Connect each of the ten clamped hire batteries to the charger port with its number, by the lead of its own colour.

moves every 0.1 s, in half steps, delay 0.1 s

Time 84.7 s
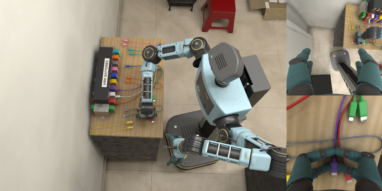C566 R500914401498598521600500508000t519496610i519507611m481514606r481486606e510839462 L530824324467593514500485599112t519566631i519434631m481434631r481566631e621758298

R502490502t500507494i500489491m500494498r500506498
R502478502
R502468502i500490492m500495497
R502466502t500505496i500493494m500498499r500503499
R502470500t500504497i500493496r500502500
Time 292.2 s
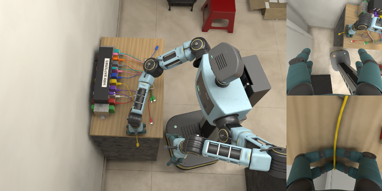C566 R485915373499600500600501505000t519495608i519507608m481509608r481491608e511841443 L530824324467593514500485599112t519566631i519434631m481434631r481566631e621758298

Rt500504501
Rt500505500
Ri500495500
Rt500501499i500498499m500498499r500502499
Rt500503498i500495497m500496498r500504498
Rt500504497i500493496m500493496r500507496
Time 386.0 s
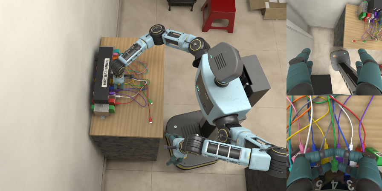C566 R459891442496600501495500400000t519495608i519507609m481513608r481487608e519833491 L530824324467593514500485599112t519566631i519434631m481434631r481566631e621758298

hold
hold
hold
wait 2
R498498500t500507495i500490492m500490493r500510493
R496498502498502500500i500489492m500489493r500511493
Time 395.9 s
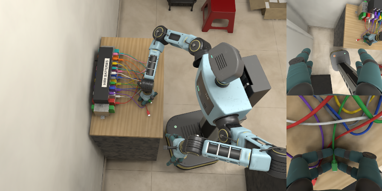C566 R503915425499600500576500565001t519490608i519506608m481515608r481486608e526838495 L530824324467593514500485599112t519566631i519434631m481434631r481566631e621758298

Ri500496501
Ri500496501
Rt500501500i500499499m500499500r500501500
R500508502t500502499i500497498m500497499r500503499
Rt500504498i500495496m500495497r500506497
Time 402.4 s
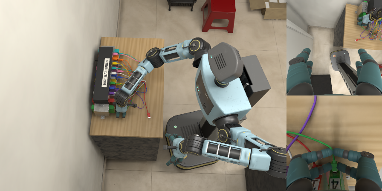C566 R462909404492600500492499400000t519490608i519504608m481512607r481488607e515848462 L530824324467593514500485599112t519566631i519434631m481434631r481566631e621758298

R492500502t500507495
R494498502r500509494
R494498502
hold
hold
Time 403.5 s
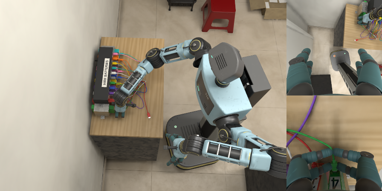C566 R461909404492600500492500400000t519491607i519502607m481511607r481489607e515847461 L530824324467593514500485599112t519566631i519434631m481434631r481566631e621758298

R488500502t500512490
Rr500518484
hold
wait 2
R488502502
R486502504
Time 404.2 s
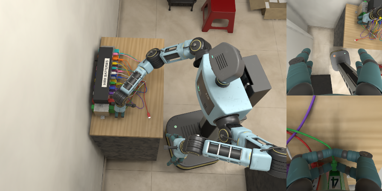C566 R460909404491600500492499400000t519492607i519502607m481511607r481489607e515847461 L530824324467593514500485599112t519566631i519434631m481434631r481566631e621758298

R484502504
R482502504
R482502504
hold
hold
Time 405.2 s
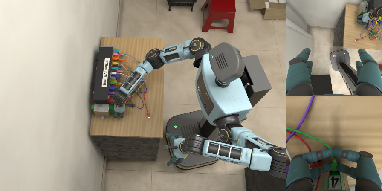C566 R459910404491600500492499400000t519491607i519503607m481511607r481488607e515847461 L530824324467593514500485599112t519566631i519434631m481434631r481566631e621758298

R502498502t500494502i500512502m500503502r500497502
R502498502t500494503i500511502m500503502
R504496502t500495502i500505501
R506492502t500494502i500504500m500504501r500496501
R506486502500500498500t500494501m500503500
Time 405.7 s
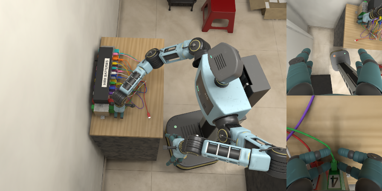C566 R459909404492600500492499400015t519484609i519515609m481515609r481485609e515847461 L530824324467593514500485599112t519566631i519434631m481434631r481566631e621758298

R508480502500498494500t500495501
R508474502500496492500t500499500r500499500
R506472500500496490500t500502499r500501499
R506474500500496490500
R506476500498496490500
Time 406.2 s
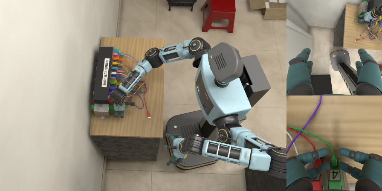C566 R461904404497600500494500400019t519482609i519517609m481517609r481483609e513845461 L530824324467593514500485599112t519566631i519434631m481434631r481566631e621758298

Rt500501500
R504490502
hold
hold
hold
R506482500
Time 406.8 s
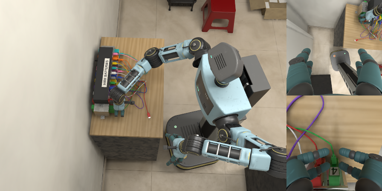C566 R461902404500600500495500400018t519483609i519517609m481517609r481483609e513845461 L530824324467593514500485599112t519566631i519434631m481434631r481566631e621758298

R512464500500498500500
R520440500500482500500e492480518
R530424499502462500500e490472522
R542424497502440500500
R554434493500422500500
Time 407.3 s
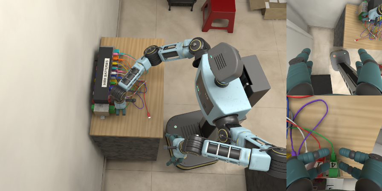C566 R465892404499600500509500400018t519483609i519517609m481517609r481483609e512841465 L530824324467593514500485599112t519566631i519434631m481434631r481566631e621758298

R566458489500410498500
R574480487500404498500
R576500486502402498500
R574514485502402498500
R572522485500402498500
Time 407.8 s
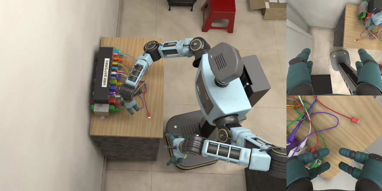C566 R479885401499600500569501427018t519483609i519517609m481517609r481483609e512840469 L530824324467593514500485599112t519566631i519434631m481434631r481566631e621758298

R570528485500402498500
R570534487500404498500
R570540487500406498500
R572544485500412498500
R570544487500422500500
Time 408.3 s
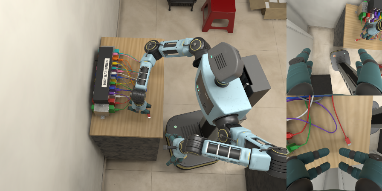C566 R494893398500600501600500491018t519483609i519517609m481517609r481483609e514842471 L530824324467593514500485599112t519566631i519434631m481434631r481566631e621758298

R562538489500442500500
R548530491500464500500
R530518495498482498500
hold
hold
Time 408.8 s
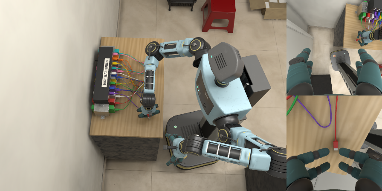C566 R504900395500600501597500525018t519483609i519517609m481517609r481483609e515844471 L530824324467593514500485599112t519566631i519434631m481434631r481566631e621758298

R502500502500500500500
hold
hold
R500510510
R498524522
R493544534
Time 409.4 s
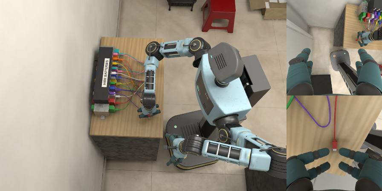C566 R504901397500600501597500526018t519483609i519517609m481517609r481483609e516844472 L530824324467593514500485599112t519566631i519434631m481434631r481566631e621758298

R493560542498498500500
R495564534
R498560522
R500546508
R500532504
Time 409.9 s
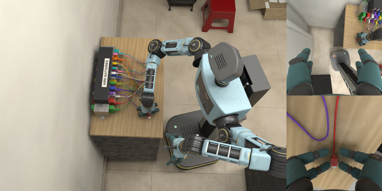C566 R503914402500600500596500527018t519483609i519517609m481517609r481483609e519847476 L530824324467593514500485599112t519566631i519434631m481434631r481566631e621758298

R502518502
Rt500505500i500495500m500495500r500505500
Rt500504501i500496501
Rt500504501i500496501
Rt500504501i500496501m500502501r500498501
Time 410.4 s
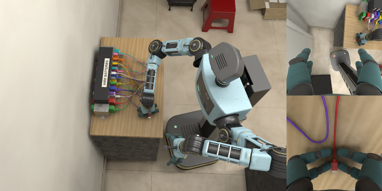C566 R503915402500600500596500527009t519487608i519513608m481515608r481486608e519847476 L530824324467593514500485599112t519566631i519434631m481434631r481566631e621757298

Rt500504501i500496501
Rt500504501i500496501
Rt500504501i500496501m500501501
Rt500504501i500496501
Rt500504501i500496501
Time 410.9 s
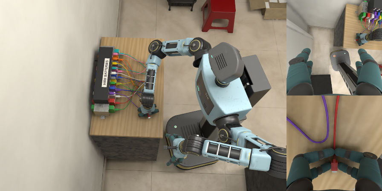C566 R503915402500600500596500527000t519494608i519508608m481515608r481485608e519847476 L530824324467593514500485599112t519566631i519434631m481434631r481566631e621758298

Rt500504501i500496501
Rt500501500i500499499m500499500r500502500
Rt500502498i500496497m500496498r500505498
Rt500503497i500493495m500493496r500507496
Ri500493496m500494497r500506497
hold
Ri500494497
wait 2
R502500502t500504498i500492496m500493497r500507497
R502492502m500492496r500507496
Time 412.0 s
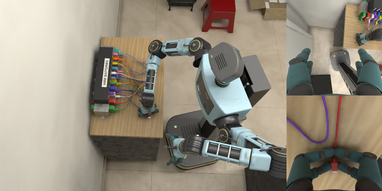C566 R503915402500600500596500527000t519495608i519507608m481514607r481487607e519847476 L530824324467593514500485599112t519566631i519434631m481434631r481566631e621758298

R502480502t500505497i500492495
R502468500
R502464500
R502470500
R502480502
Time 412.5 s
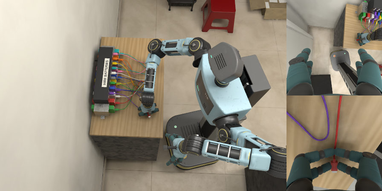C566 R503910402500600500596500527000t519494608i519507608m481514608r481487608e518846477 L530824324467593514500485599112t519566631i519434631m481434631r481566631e621758298

hold
hold
hold
R498486502500506500500
R496470502500516500500
R490450506500534500500
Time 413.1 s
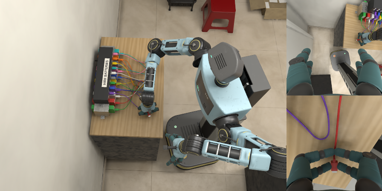C566 R503907403500600500597500525000t519494608i519507608m481514608r481487608e518845477 L530824324467593514500485599112t519566631i519434631m481434631r481566631e621758298

R484436510500554500500
R474432513500572500500
R466434517500584500500
R458442521500590500500
R451450525500594502500
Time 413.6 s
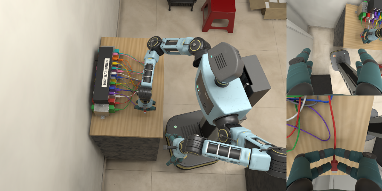C566 R498894405500600499598500478000t519494608i519507608m481514608r481487608e517842479 L530824324467593514500485599112t519566631i519434631m481434631r481566631e621758298

R447460527498596502500
R445466527498596502500e496488508
R441472527498596502500
R435478525500596502500
R432486523500594502500
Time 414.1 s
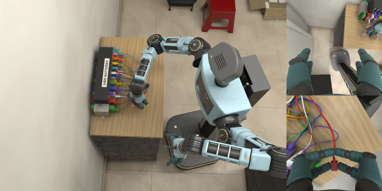C566 R485886410498600499559500419000t519494608i519507608m481514608r481487608e517840481 L530824324467593514500485599112t519566631i519434631m481434631r481566631e621758298

R426494521500592502500
R418504518500584502500
R412514516500570502500
R416520512500546502500
R426526511
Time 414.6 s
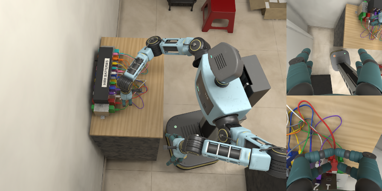C566 R468887414498600500501500400000t519494608i519507608m481514608r481487608e514840475 L530824324467593514500485599112t519566631i519434631m481434631r481566631e621758298

R442526507
R460522505
R480514502
R492506502
hold
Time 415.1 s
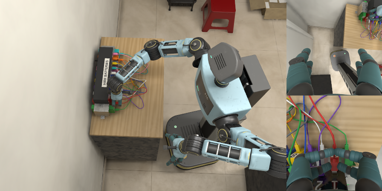C566 R457891416498600500495500400000t519494608i519507608m481514608r481487608e512840470 L530824324467593514500485599112t519566631i519434631m481434631r481566631e621758298

R502500502500500502500
hold
hold
R498500500t500506496i500491493m500491495r500509495
R494500500t500506495i500489492m500490493r500510493
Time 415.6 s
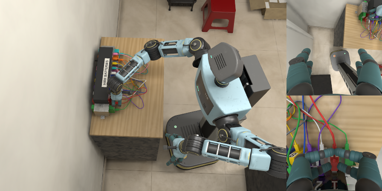C566 R457891416497600500495500400000t519495608i519507608m481513608r481487608e512840470 L530824324467593514500485599112t519566631i519434631m481434631r481566631e621758298

R492500500t500507495
R490498500
R490498500r500510493
R490498502
R494500502
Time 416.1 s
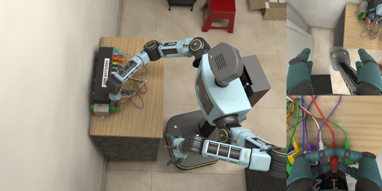C566 R455891415497600501495500400000t519495608i519507608m481513608r481487607e511839469 L530824324467593514500485599112t519566631i519434631m481434631r481566631e621758298

R496500502
R496500502
hold
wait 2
R494500502t500510491i500484486m500485488r500516488
R492502502t500512489i500481482m500481484r500519484
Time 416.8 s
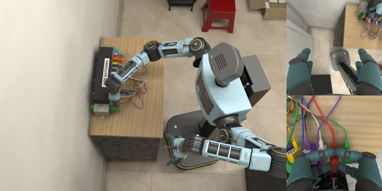C566 R454891416497600501495500400000t519495608i519507608m481513608r481487607e511839468 L530824324467593514500485599112t519566631i519434631m481434631r481566631e621758298

R488502502t500513488i500481481m500481483r500519483
R486502502
R484502502r500519483
R482502504
R484502502498500500500
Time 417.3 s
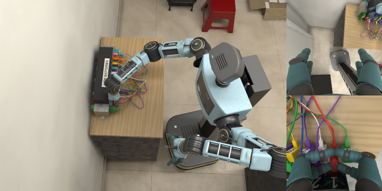C566 R453892416496600501495500400000t519495608i519506608m481513607r481487607e511838467 L530824324467593514500485599112t519566631i519434631m481434631r481566631e621758298

R490502502
hold
hold
hold
hold
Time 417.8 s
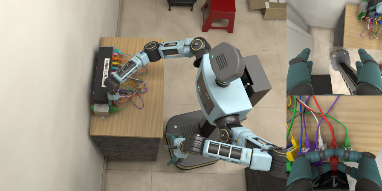C566 R452892416496600500495500400000t519495608i519506608m481513607r481487607e511839467 L530824324467593514500485599112t519566631i519434631m481434631r481566631e621758298

R494502502500500498500t500511490i500483484m500483486r500518486
R496502502t500503495i500493492m500490493r500511493
R500500502t500493500i500505499m500499500r500501500
R502500502t500490502i500509502m500503502r500498502
Rt500490503i500510503r500498502
R502500502i500507502r500498502
R504498502t500498500i500503501r500498502
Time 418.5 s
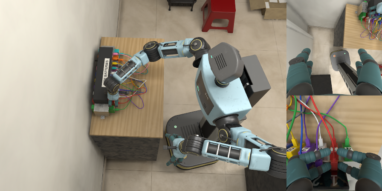C566 R452891416496600500495500400014t519484610i519515609m481515609r481486608e511839467 L530824324467593514500485599112t519566631i519434631m481434631r481566631e621758298

R506494500i500501500
R512482500t500501500r500498502
R524468500t500501500
R546448499
R572434499500500498500r500501499
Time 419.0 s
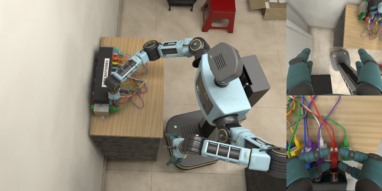C566 R456886415496600500495500400015t519485609i519516609m481516609r481484610e511838470 L530824324467593514500485599112t519566631i519434631m481434631r481566631e621758298

R596434498
R616440496500500496500e515494546
R626448497e513480550
R630454497500500494500e507466548
R628460497e505460546
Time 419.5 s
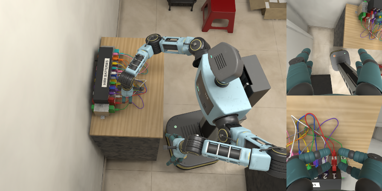C566 R479874414497600500495500400015t519485609i519516609m481516609r481485609e515835481 L530824324467593514500485599112t519566631i519434631m481434631r481566631e621758298

R620464496e501462534
R598472498500500494500e502474522
R572480499e500480514
R544488501e500486506
hold
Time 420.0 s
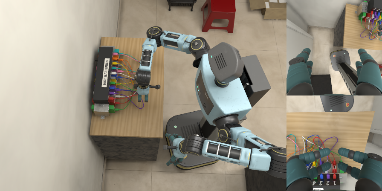C566 R498868414499600500495500400015t519485609i519516609m481516609r481485609e515829487 L530824324467593514500485599112t519566631i519434631m481434631r481566631e621758298

R508498500
hold
hold
hold
hold
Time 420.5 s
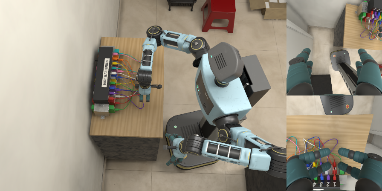C566 R499868414500600500495500400015t519485609i519516609m481516609r481485609e515829487 L530824324467593514500485599112t519566631i519434631m481434631r481566631e621758298

hold
hold
hold
hold
hold
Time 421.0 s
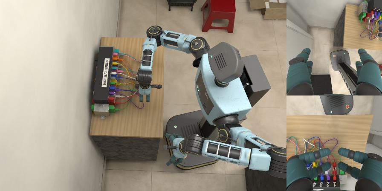C566 R499868414500600500495500400015t519485609i519516609m481516609r481485609e515829487 L530824324467593514500485599112t519566631i519434631m481434631r481566631e621758298

done
